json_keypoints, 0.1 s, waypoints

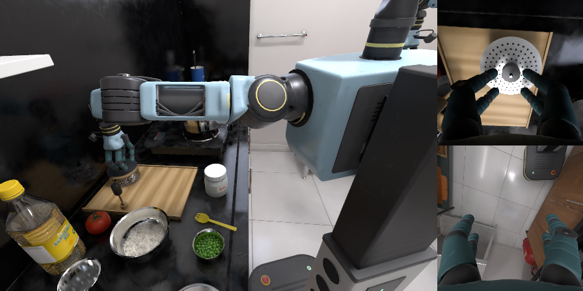R 332 -401 337, 0 0 -100, 0 100 0, 112, tips 19 -66 131, 19 66 131, -19 66 131, -19 -66 131. L 377 646 89, 0 0 -100, 95 -30 0, 38, tips 19 27 131, 19 -27 131, -19 -27 131, -19 27 131. Base. Camera -300 404 535, 83 -16 -54, -22 -97 -5
{"right": {"points": [331.8, -401.2, 457.2, 331.6, -467.0, 337.2, 331.5, -335.3, 337.2], "thumb": [18.6, -65.8, 131.2], "index": [18.6, 65.7, 131.2], "middle": [-18.6, 65.7, 131.2], "ring": [-18.6, -65.7, 131.2]}, "left": {"points": [376.6, 646.2, 208.7, 404.4, 636.9, 88.7, 348.8, 654.7, 88.6], "thumb": [18.7, 27.4, 131.2], "index": [18.6, -27.1, 131.0], "middle": [-18.6, -27.0, 130.7], "ring": [-18.6, 26.8, 131.0]}, "base": [0.0, 0.0, 0.000]}

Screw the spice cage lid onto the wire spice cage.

{"right": {"points": [331.8, -401.6, 457.0, 331.7, -467.4, 336.9, 331.6, -335.7, 337.1]}, "left": {"points": [376.6, 644.0, 203.7, 401.7, 635.4, 83.8, 351.9, 652.0, 83.7], "thumb": [18.7, 22.9, 130.2], "index": [18.6, -21.6, 130.0], "middle": [-18.6, -22.1, 129.7], "ring": [-18.6, 21.3, 130.0]}, "base": [-0.2, 0.3, -0.001]}
